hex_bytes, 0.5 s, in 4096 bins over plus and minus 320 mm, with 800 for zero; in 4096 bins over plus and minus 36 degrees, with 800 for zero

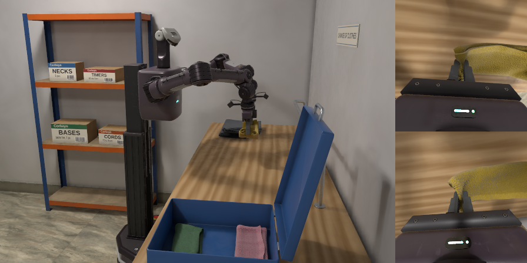R 258 484 1794, 8 99 8, 21 -9 97, 8. L 301 485 1996, 5 99 -11, -20 -10 -98, 9. Base. Camera 674, 0 26 97, 100 0 0

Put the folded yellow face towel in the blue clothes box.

7FE7FB7FE7FC7EE7FCF327FF804800800800800F1F7EB664806
